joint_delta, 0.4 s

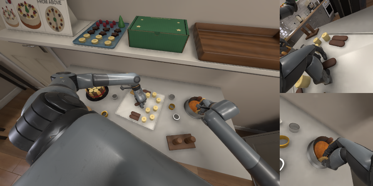R joints 19 52 -46 118 21 -71 57, 522 -182 86, -8 -3 -100, 100 4 -9, 8, tips 17 34 124, 25 58 125, 6 59 125, -13 40 64. L joints 23 63 -49 106 98 -66 -82, 407 210 3, 0 0 -100, 38 92 0, 19, tips 17 -22 108, 26 -71 109, 6 -43 75, -13 -40 66. Torso joints 737. Base. Head 30 56. Camera 112 36 660, 48 28 -83, 50 -87 0

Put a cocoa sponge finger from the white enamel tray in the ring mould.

R497499499498497503500492t501504499i500498499m500499499r500500500 L500500500500499500500501t500500500i500500500m500500500r500500500 B500500500
